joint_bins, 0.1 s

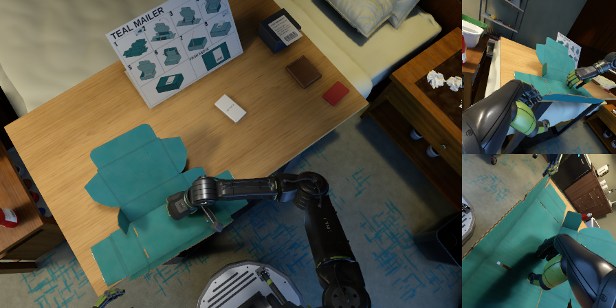R joints 59 30 -67 97 66 -70 -27, 480 -52 23, 16 -20 -97, 14 97 -18, 39, tips 15 19 125, 21 72 125, 4 74 126, -12 75 122, -28 77 109. L joints 18 88 -65 112 25 28 102, 347 251 41, -1 -90 -44, -100 4 -5, 44, tips 15 -18 124, 21 -77 125, 4 -77 125, -12 -77 122, -28 -78 110. Torso joints 359. Base. Camera 264 -67 1125, 25 -18 -95, -58 -81 1

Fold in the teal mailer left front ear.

128 128 128 128 128 128 128 142 128 128 128 128 128 128 128 128 128 128 128 128 128 128 128 125 126 128 140 147 114 107 118 128 128 128 128 128 128 128 128 128 128 128 128 128 128 128 128 128 128 128
